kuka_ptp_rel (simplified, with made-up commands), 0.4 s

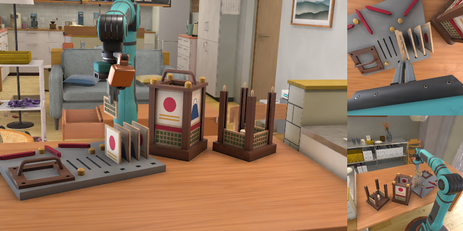R joints 26 -5 102 1 85 -28, 550 -233 235, -3 3 -100, -3 100 3, 5. Camera 1846 -697 519, -86 45 -24, 46 89 3

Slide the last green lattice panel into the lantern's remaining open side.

PTP_REL {A1 -6.69, A2 -2.90, A3 -3.99, A4 0.31, A5 5.81, A6 17.49}
GRIP(5.0)
